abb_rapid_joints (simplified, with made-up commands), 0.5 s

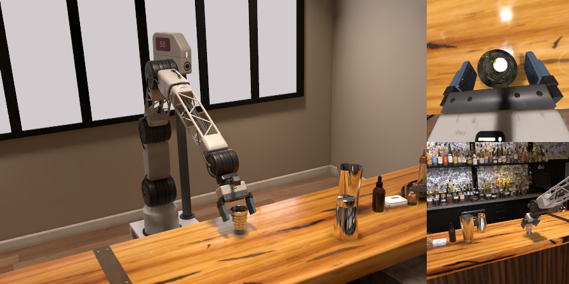R joints 0 3 20 97 1 25 0, 891 3 69, 58 1 -82, 0 -100 0, 94. Camera 2120 -664 719, -87 41 -27, 44 90 -5
MoveAbsJ [-0.1,3.2,20.0,96.7,0.6,25.0,-0.4], v10, fine, tool0;
g_MoveTo 94.0;

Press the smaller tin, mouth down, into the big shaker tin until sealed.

MoveAbsJ [-3.9,2.8,16.4,92.3,0.6,33.2,-0.6], v300, fine, tool0;
